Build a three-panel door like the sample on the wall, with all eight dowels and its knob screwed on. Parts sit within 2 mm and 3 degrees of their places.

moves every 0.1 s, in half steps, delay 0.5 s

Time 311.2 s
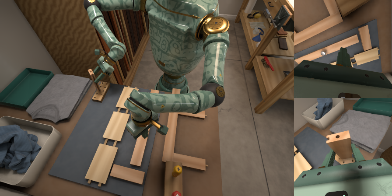C553 R421654399429556456447500585050e425584473 L498643308503600496425500434000e561609333

hold
R502498501
hold
R500500500500500497500
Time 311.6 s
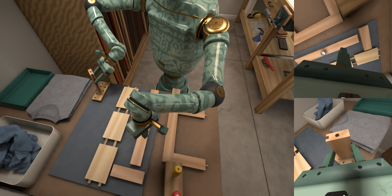C553 R421654399429555456447500585050e425584473 L497643307503600496425500434000e561609333

R497494500
R494486498501500496500
R485488493
R476494485
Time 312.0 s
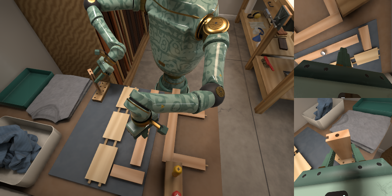C553 R421654399429556456447500585050e425584474 L497643307503600496425500434000e561609333

R479498487
hold
hold
hold
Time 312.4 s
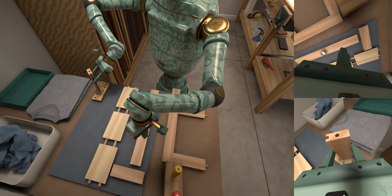C553 R419652398431558457447501585050e425582475 L497643307503600496425500434000e561609333

hold
R500498500
hold
hold
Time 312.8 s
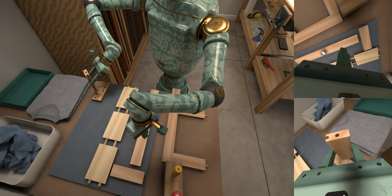C553 R416652397431558456447501585050e425582475 L497643307503600496425500434000e561609333

R512500508499500504500
R522504514498500506500
R524506515498500506500
R519508511496500505500
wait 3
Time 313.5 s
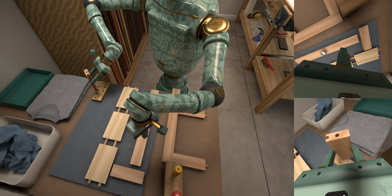C553 R418653398430556456447500585050e425583475 L497643307503600496425500434000e561609333

R500500503
R500506503
R502510501
R502510501502500501500
